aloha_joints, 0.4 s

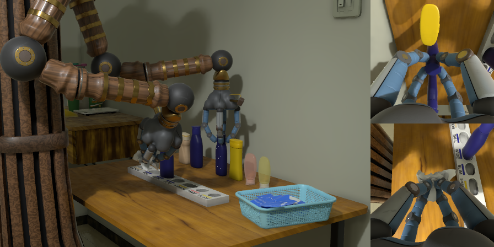R joints -9 -37 15 116 54 -89 31, 231 -133 146, -5 71 -71, 74 -45 -50, 0, tips 0 -10 181, 13 3 182, 2 10 180, -12 -3 181. L joints -24 11 5 87 0 -98 74, 590 53 142, 0 -1 -100, -58 -81 1, 31, tips 0 25 179, 23 0 180, 0 -26 179, -25 0 179. Torso joints 573. Camera -340 -1623 495, 42 90 -15, 91 -42 -1
[-0.419, 0.193, 0.083, 1.522, -0.008, -1.711, 1.286, 0.16, 0.000, 0.025, 0.179, 0.023, 0.000, 0.180, 0.000, -0.026, 0.179, -0.025, 0.000, 0.179, -0.156, -0.648, 0.269, 2.024, 0.937, -1.559, 0.548, 0.00, 0.000, -0.010, 0.181, 0.013, 0.003, 0.182, 0.002, 0.010, 0.180, -0.012, -0.003, 0.181, 0.573]

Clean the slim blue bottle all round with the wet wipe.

[-0.420, 0.189, 0.081, 1.566, -0.008, -1.751, 1.289, 0.06, 0.000, 0.014, 0.174, 0.005, 0.000, 0.171, 0.000, -0.011, 0.172, -0.008, 0.000, 0.171, -0.156, -0.649, 0.269, 2.024, 0.937, -1.559, 0.548, 0.00, 0.000, 0.008, 0.170, -0.012, 0.000, 0.167, 0.000, -0.010, 0.167, 0.011, 0.000, 0.166, 0.573]
